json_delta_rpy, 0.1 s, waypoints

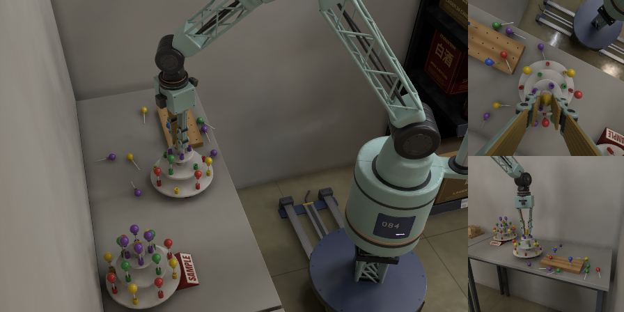R 65 -749 191, -1 0 -100, 76 65 0, 26. Base. Camera 1372 -430 1397, -72 -7 -69, -11 99 0

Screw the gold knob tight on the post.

{"arm": {"position": {"x": 1.9, "y": -0.3, "z": 0.6}, "rotation": {"roll": -0.4, "pitch": -0.6, "yaw": -18.0}, "grip": 0.00}, "base": {"forward": 0.1, "left": 0.2, "turn_left": 0.0}}
